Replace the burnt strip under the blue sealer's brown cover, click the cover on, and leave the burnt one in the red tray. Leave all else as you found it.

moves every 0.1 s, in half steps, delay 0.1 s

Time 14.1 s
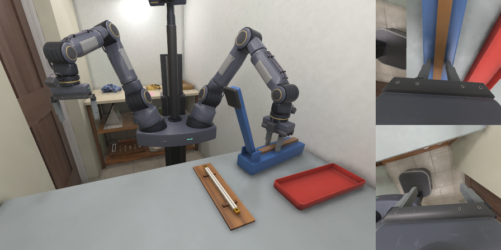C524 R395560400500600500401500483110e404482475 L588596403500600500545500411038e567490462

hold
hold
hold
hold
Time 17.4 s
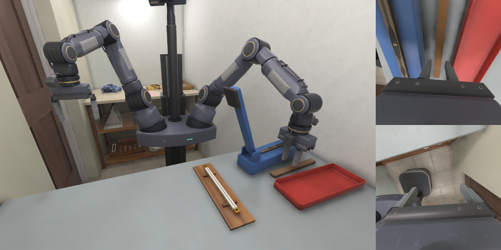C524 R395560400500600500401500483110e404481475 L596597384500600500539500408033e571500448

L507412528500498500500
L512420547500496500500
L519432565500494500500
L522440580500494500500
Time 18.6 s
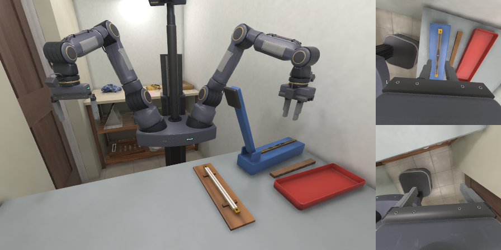C524 R395560400500600500401500483110e404482475 L604565411501600500545500411033e566486477

hold
L496510502503500492500
L493522500508500483500
L490532497514500475500
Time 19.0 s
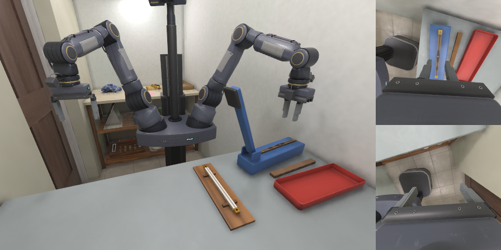C524 R396560400500600500401500483110e404482475 L603566411504600502545500411033e566486477

L488538496516500469500
L486540495516500467500
L486538495517500465500
L487540497517500465500
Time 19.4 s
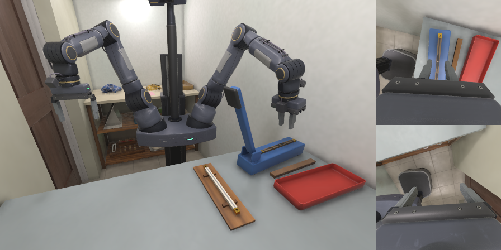C524 R395560400500600500401500483110e404482475 L601575410526595513545500411033e564486471

L488540496516500467500
L490544497516500469500e474516432
L494546498513500473500
L500550503509500482500
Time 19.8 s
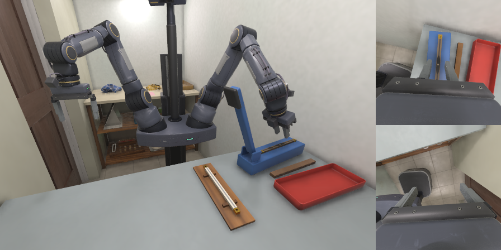C524 R395560400500600500401500483110e404481475 L599584409548584524545500411033e560488459

L507548508
L511538509
L508524506
L504514505
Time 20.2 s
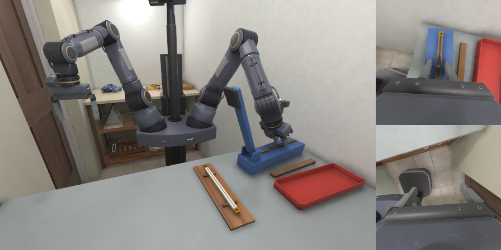C524 R395560400500600500401500483110e404481475 L600593409553581527545500411033e558492451

hold
L502500501
hold
hold
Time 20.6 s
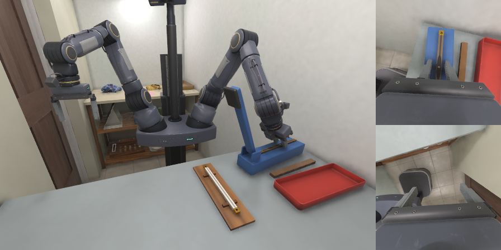C524 R395560400500600500401500483110e404481475 L600594410552581527546500411033e559493450

hold
L500498500500500500467
L501498498
L501500498
L502498501
L500484503
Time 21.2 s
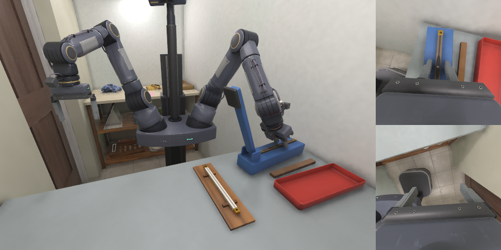C524 R395560400500600500401500483110e404481475 L601594409552581527546500411032e559493450

L500466500
L504446488
L513440473500502500500
L528468443500506500500
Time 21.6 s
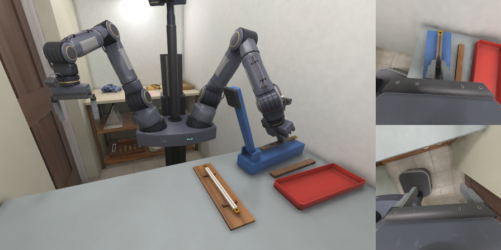C524 R395560400500600500401500483110e404481475 L601588408552581527545500411013e559491453

L539502419500508500500
L545522406500510500500
L546524404498512499500
L547524402498512499500
